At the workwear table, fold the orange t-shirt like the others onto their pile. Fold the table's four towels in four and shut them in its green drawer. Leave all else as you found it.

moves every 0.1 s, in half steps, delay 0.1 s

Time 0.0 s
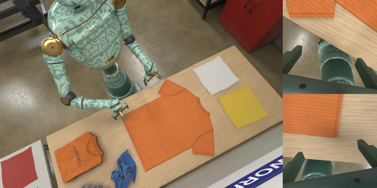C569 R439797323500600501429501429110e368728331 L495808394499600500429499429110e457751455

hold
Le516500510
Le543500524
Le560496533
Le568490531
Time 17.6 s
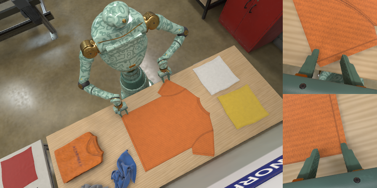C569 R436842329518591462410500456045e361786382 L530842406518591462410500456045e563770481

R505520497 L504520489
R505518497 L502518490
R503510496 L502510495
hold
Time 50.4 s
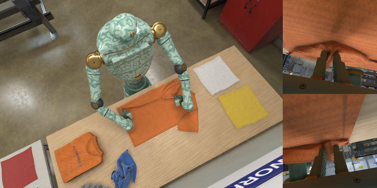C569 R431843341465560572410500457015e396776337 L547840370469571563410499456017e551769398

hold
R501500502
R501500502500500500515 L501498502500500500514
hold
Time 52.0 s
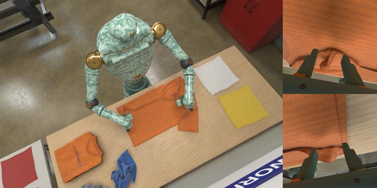C569 R438836325480589542410500457050e386774337 L553833358483592536410501457049e565766409

R524462448472500487500 L509468482475500490500
R523462447471500485500 L511468481474500488500e522498532
R525462446471500485500 L510468480474500488500
R526462448471500485500 L510468480475500490500
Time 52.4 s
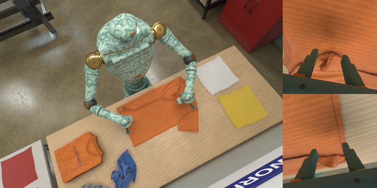C569 R443828314490597521410500457050e385771335 L555826354492598518410500457049e570764416

R526460448471500485500 L510466480475500490500
R525460446471500485500e500500500 L511466481476500487500
R518468458477500489500 L507474488482500491500
R509486482 L502488495491500495500
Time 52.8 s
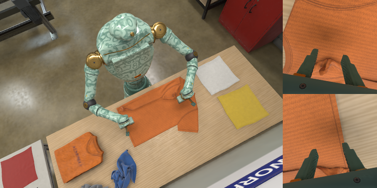C569 R448820303500600501410500457050e384771335 L558819350500600501410500457049e573763420

R503496496
L500500500
hold
R492502515500500500495 L494500512501500502497
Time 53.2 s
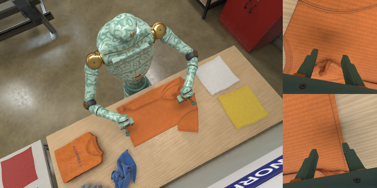C569 R449819302500600500410500457050e384771335 L558819349500600500410500457049e573763420

R480508541504500503500 L485504529504500503500
R471510559506500504493 L481506543506500504500
R470512561508500503500 L481504547508500503496
R469512564508500503496 L481504547508500503492
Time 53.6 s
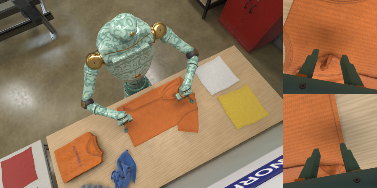C569 R444821313498600504410500457041e377771337 L554820357498600504410500457042e575763425

R468512562508500503500 L480506545509500505500
R468512562509500505496e468502520 L480506545507500505496
R469512564509500505500e470504521 L479504548507500505500
R471510563508498503496 L479504548508500503496
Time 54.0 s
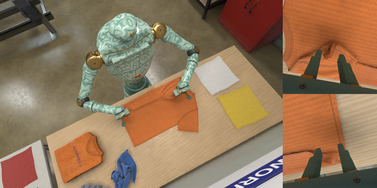C569 R437824326496599509410500457033e370771342 L550821367495599509410500456034e577763431

R470512561506500504500 L480506545508500503500
R470512561507500505496 L480506545508500503495
R470510561509500505500 L480504545507500505500
R468518562512500506496 L480518545512500506497
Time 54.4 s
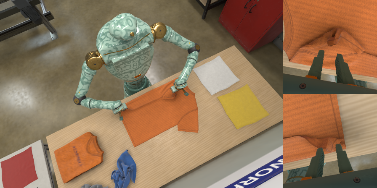C569 R430826340493599514410500456025e363770345 L545823377493599514410500456025e579762436

R470534561517500507500 L480542545517500507500
R471544560520500510497 L480558541520500510497e483532506
R471546560520500510500 L480562541520500510500
R479540544517500507500e500520522 L488552526517500507500
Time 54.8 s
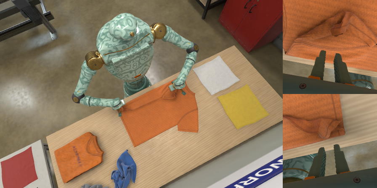C569 R424835353486595527410500456018e360772350 L541834386486595528410500456019e576768437

R491534518511500504500 L502538499509500505500
R500532500506500504500 L510530480505500502500
R504530494504500503500 L511526472504500503500
R507522488503500501500 L513520472503500501500
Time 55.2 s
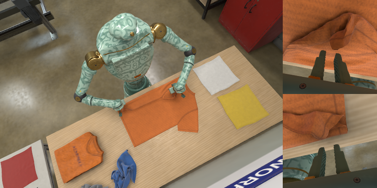C569 R423842355484593533410500456018e363776352 L542841384484593533410500457019e572771432

R510512480 L515510471
R513504472 L516504468
R515502471 L517502465
R513500472 L517502465
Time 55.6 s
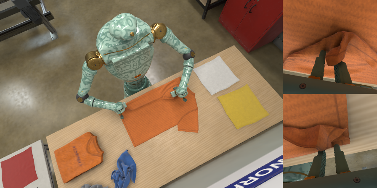C569 R426844349484593534410500456018e367777350 L546843377484593534410500456019e570772426

R513500472 L514502464
R515502471 L515502466
R515502471 L515502466
R515500471 L515502466497500499500
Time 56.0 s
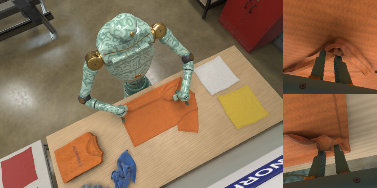C569 R429845343484593534410500457018e371778348 L549844370483593534410500457019e566772420

R514502469496500497500 L517502465495500498500
R513502467494500496500 L517502465494500496500
R515500466494500496500 L514500464494500496500
R515500466492500497500e517508498 L516500464494500496500
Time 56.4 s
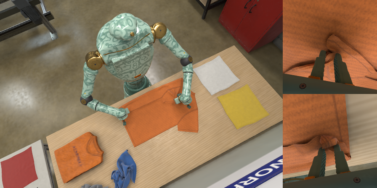C569 R432845336486594531410501456018e374778346 L552844362485594531410500456019e564771414

R515502466493500499500 L516502464494500496500
R514502469495500498500 L517502465494500496500
R515500466494500496500 L517502465492500497500
R516502468494500496500 L514502464492500497500
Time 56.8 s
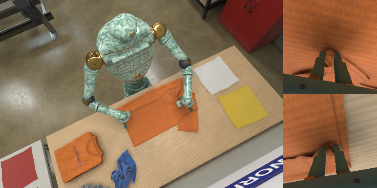C569 R435846328487595527410500456018e378779345 L556845354486595527410499456019e560770408

R515502466494500496500 L517502465494500496500
R514492464489500496500 L515494466490500494500
R519478462483500493500 L511478472485500492500
R522466458480500490500 L511466477480500490500
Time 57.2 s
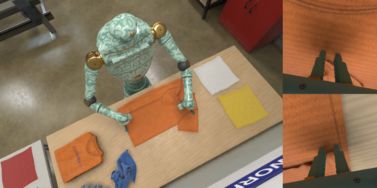C569 R439844320491598519410500457018e381779343 L559843347491598520410500456019e559769406

R521464456480500490500 L512464479478500491500
R521464456480500490500 L511466477478500491500
R520464455478500491500 L510466475480500490500
R515472466482500491500 L507474483485500492500
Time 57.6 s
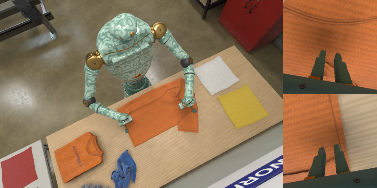C569 R443836310498600504410500457018e380777341 L561836341498600504410500456019e565767411

R508486485 L504486494
R501496497 L500496500497500499500
L500500500
hold
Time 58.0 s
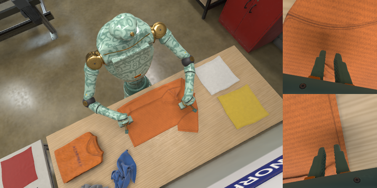C569 R444834308500600500410500456018e380776341 L562834341500600500410500456019e566767412

hold
Re501510502 L500498500e502506499
Re499514498 Le505510502
R501498502e497514493 L500498500e510514502
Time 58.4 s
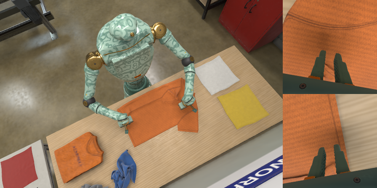C569 R444835309500600500410500456018e380778341 L562834340500600500410500456019e566768412

R500496500e495514489 Le514516502
Re493518486 Le516520501
Re494520483 Le518522500
Re493522481 L498498501e518524500
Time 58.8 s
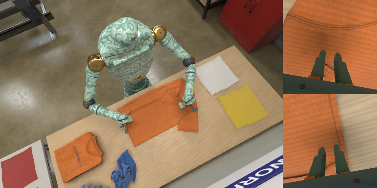C569 R444834308500600500410500456018e378782338 L562834340500600500410500456019e570772412

Re495522480 Le520526499
Re494522478 Le519526498
Re494522478 Le519524498
Re496520478 Le518524496
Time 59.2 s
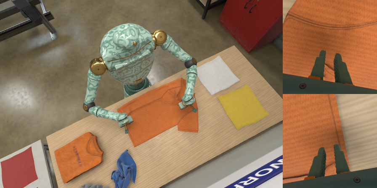C569 R444834308500600500410500456018e377786334 L562834340500600500410500456019e574778412

Re497518479 L501500502e518522496
Re498516481 Le515520495
R500500500e498514483 Le513516496
Re499512485 Le511514495
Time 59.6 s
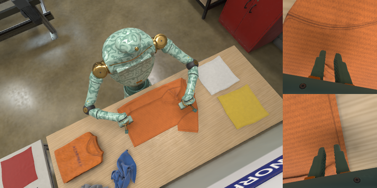C569 R444834308500600500410500456018e376790330 L562834341500600500410500456019e577782412

R500502500e499508489 L498502501e507510497
Re499506494 Le505508497
hold
R499500503
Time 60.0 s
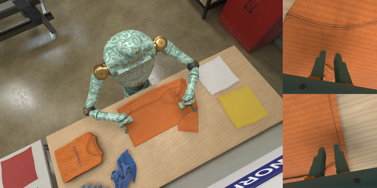C569 R444834308500600500410500456018e376791328 L562834341500600500410500456019e579784411

hold
L500500500
R500500500
hold
R504500489500488500500 L505500491497500499500
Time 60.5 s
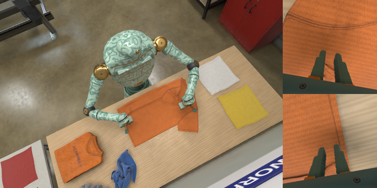C569 R444834308500600500410500456018e376791328 L562834340500600500410500456019e579784411

R507500479500476500503 L511498477495500498503
R510500471500470500500 L514498469494500496500
R512498470500468500500 L515498466494500496500
R510498471498466501500 L516498468492500497500
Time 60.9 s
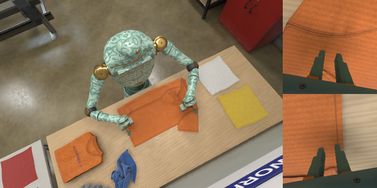C569 R447834303500600501421501438021e380792327 L565834334502600496410500456022e577784408

R510498471498466501500 L516498468491500495503
R510498471500468500500 L516498468491500495500
R510500471500468500500e526512499 L513498467492500497500
R510500471500468500500 L514498469492500497500
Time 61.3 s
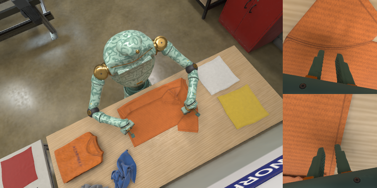C569 R449834296500600501439500421021e385794326 L568834327504599490410499456025e575785404

R510500471498468501503 L514496469493500495504
R512498470497468499500 L516496468493500495500
R512498470500468500500 L516496468491502495500
R510498471500468500500 L514498469491500495500
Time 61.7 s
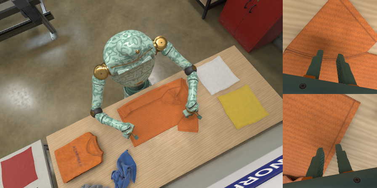C569 R451834289500600501460501408024e391795325 L571833320507599485410500457029e572784400

R510498471498468501500 L514498469492500497500
R511504472498468501500 L514502469492500497500
R509508473500468500503e530510503 L515508471494500496503
R509510473502470499500e532510502 L513510472494500496500
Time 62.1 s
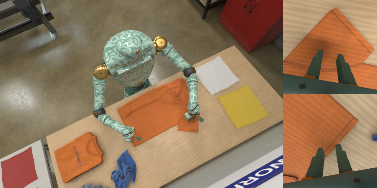C569 R454835283500600501484501401024e397795324 L575834313509598480410500457030e569784397

R510512475502470499500 L514510473494500496500
R510510475500470500500 L512512474494500496500
R509510473500470500500 L514510473492500497500
R508510476503470501500 L513510472492500497500
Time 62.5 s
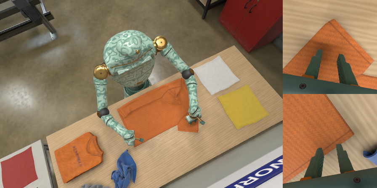C569 R456838277500600503507503400027e404796324 L577837307511596476410500457032e566784393

R508510476503468501500 L513512472494500496500
R509510473500468500503 L511512472494500496503
R509512473500470500500 L514510473494500496500
R509510473500470500500 L514510473494500496500
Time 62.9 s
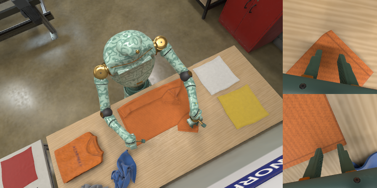C569 R458841271498600504530505405030e411793322 L580840301513595472410500457035e562782388

R508510476500470500500 L512510474494500496500
R506506484500480500500 L509506482
hold
R500498500
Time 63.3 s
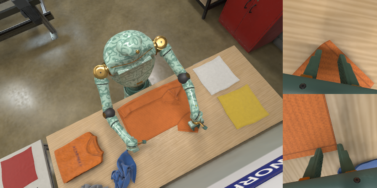C569 R459842267498600505544505410030e415791321 L582841297515594470410500457035e558780384

hold
R500500500500500500500 L500500500
R500508500 L500508496496500500500
R502516499 L501516488492500497500
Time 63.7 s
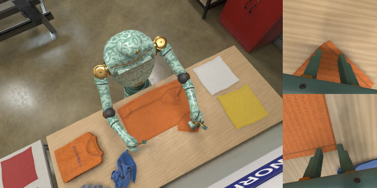C569 R459843267498600505544505410030e415791321 L582842296515594469410500457035e558781384

R502520499 L503522488491500495500
R501520497 L500520487491500495500
R500520500 L500520491
R498518501 L498518496
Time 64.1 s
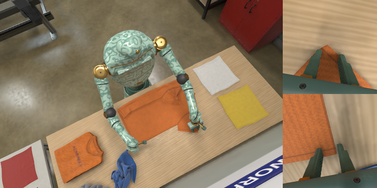C569 R460848267498600505544505410030e417791322 L583847294517592464410500457035e555782383

R498512501 L500510500
L498502501500500500497
hold
hold
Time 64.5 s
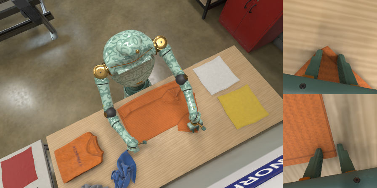C569 R460849267498600505544505410030e417792322 L583848294517592464410500457032e554782382

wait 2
R500500500500500500496 L501502502500500500497
hold
R501500502500500500497
hold
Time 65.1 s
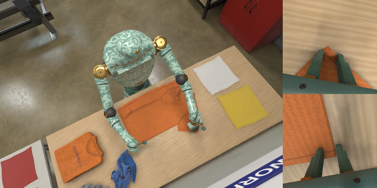C569 R459849267498600505544505410023e417792322 L583848294517591463410500457029e554782382

hold
hold
R500500500500500500497 L501502502500500500494
hold
hold
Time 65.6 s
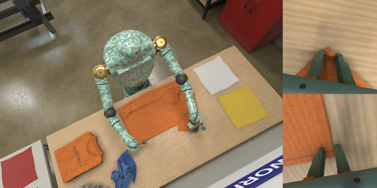C569 R460849267498600505544505410021e417792322 L583848294517591463410500457023e554782382

hold
R500500500500500500495 L499502503500500500496
hold
hold
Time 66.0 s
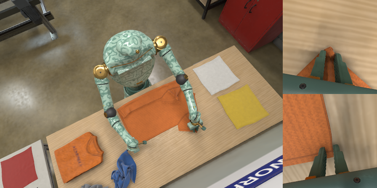C569 R460849267498600505544506410016e417792322 L583848294517591463410499457019e555783383

hold
R500502500500500500496 L500502500502500499494
hold
hold
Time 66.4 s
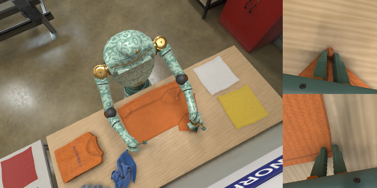C569 R460849267497600505544506410012e417791322 L583848294517591464410500457013e554782382

hold
R500500500500500500496 L499502503500500500497
L499502503500500500505
L501502502500500500490
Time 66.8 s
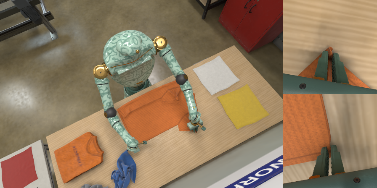C569 R460849267497600505544506410007e418791322 L583848294517591463410500457008e554783382

hold
L501502502500500500507
hold
R499502503500500500505
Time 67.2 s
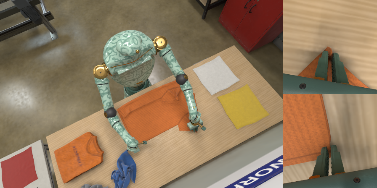C569 R460849267497600505544506410007e417791322 L583848294517591463410500457010e555783383

hold
R500500500500500500497
R500500500500500500495 L498504501500500500497
hold
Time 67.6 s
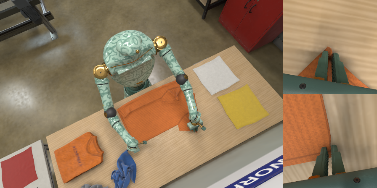C569 R460849267497600505544506410004e417792322 L583848294517591463410500457007e555783383

hold
L501502502502498499504
R500500500500500500495 L501502502502498499495
hold
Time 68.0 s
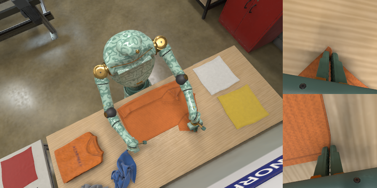C569 R460849267497600505544506410000e417792322 L583848294518591463410500456003e554782382

hold
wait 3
R499488503497500499500
R498478505495500498517
R494484512495500498500
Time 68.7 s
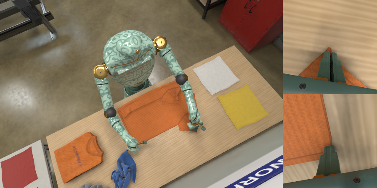C569 R460848267498600504544504410001e415793322 L583848294518591464410500456003e554782382

R491496518496500497519
R490500520496500497500
R490500520496500497500
R494498514
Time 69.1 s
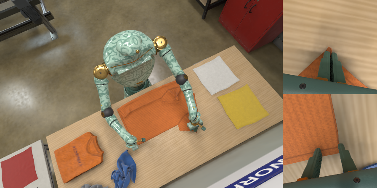C569 R458846271500600500544500410034e408797324 L583848294518591464410500456003e554782382

hold
hold
R500500500
R500502500
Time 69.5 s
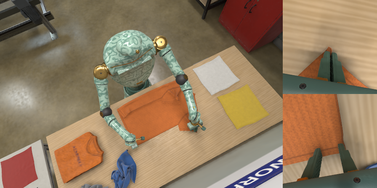C569 R457846272500600500544500410034e407797325 L583848294518591464410500456003e554782382

R504506494
R506510488
R505512491
R503512496
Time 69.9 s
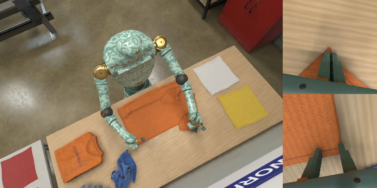C569 R458848271500600500544500410034e409797324 L583848294518591464410500456003e554782382

hold
R500500500500500500497
R500502500500500500509
hold
